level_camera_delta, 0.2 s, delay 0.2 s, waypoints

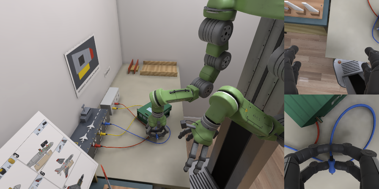R 60 707 632, -2 100 0, 100 2 8, 0, tips 19 -8 131, 18 5 132, -18 11 130, -18 -12 130. L 160 545 398, -35 94 -2, 6 5 100, 126, tips 18 74 147, 18 -74 147, -18 -74 147, -18 74 147. Base. Camera 732, -1 57 82, 100 3 0

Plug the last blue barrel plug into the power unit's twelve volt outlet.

R483453498501500514500t500518486i500473477m500476483r500524483 L500500500 B500500500
